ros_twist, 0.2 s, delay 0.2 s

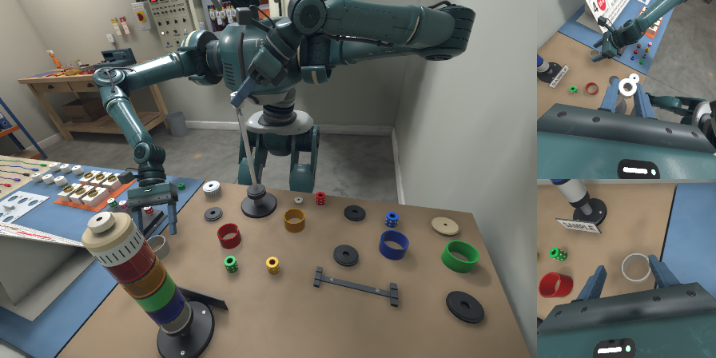R 608 -76 64, 65 36 -67, 47 -88 -2, 74. L 390 107 330, 23 -71 -67, -95 -31 0, 26. Base. Camera 856 391 500, -71 -37 -60, -37 92 -13

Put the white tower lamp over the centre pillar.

right_twist: {linear: {x: 0.007, y: -0.002, z: -0.003}, angular: {x: 0.00, y: 0.00, z: 0.00}}
right_gripper: {position: 0.074}
left_twist: {linear: {x: 0.003, y: -0.003, z: -0.093}, angular: {x: 0.00, y: 0.00, z: 0.00}}
left_gripper: {position: 0.023}
cmd_vel: {linear: {x: 0.000, y: 0.000}, angular: {z: 0.00}}
